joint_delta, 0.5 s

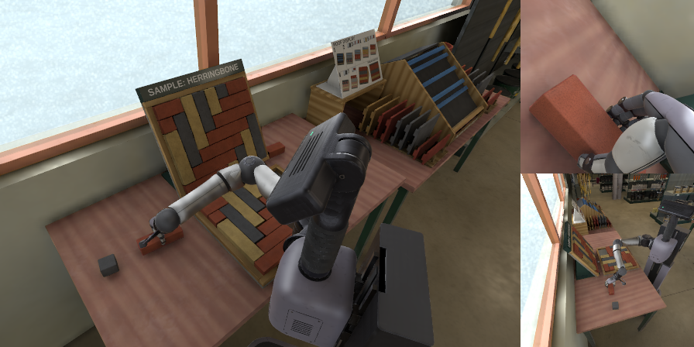R joints 90 42 76 98 -130 -80 100, 563 -157 829, 0 -1 -100, 81 -59 0, 43, tips 13 12 104, 17 67 105, 3 68 105, -11 67 102. Torso joints 715. Base. Camera 82 379 1720, 19 -72 -66, -95 -30 6

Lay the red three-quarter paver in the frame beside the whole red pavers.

R513504504508511489494485t502530492i500482497m501489498r500496499
